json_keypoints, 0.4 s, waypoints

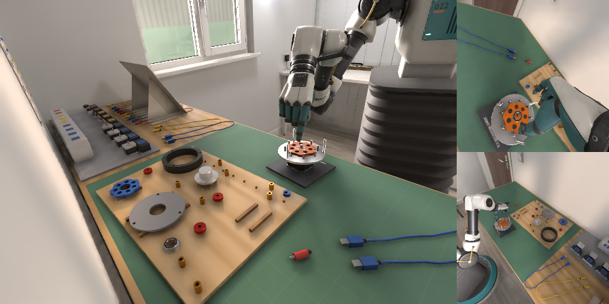R 468 -292 133, -1 0 -100, 99 10 -1, 54, tips 15 -2 124, 15 91 125, 6 43 74, -10 40 66, -21 39 60. Base. Camera 1038 -162 387, -74 -47 -48, -49 87 -9
{"arm": {"points": [469.2, -292.3, 252.6, 431.3, -295.8, 132.9, 504.8, -288.4, 132.3], "thumb": [15.2, -1.9, 124.3], "index": [15.2, 90.7, 125.5], "middle": [6.3, 43.2, 74.3], "ring": [-10.2, 40.0, 65.6], "little": [-21.1, 38.8, 59.6]}, "base": [0.0, 0.0, 0.000]}

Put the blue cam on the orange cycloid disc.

{"arm": {"points": [505.3, -291.7, 240.9, 482.8, -301.1, 120.8, 527.9, -281.8, 120.9], "thumb": [16.3, 16.3, 106.5], "index": [16.3, 74.3, 107.2], "middle": [6.4, 43.2, 74.4], "ring": [-10.3, 40.2, 65.3], "little": [-20.6, 38.8, 59.5]}, "base": [-0.2, -0.1, 0.000]}
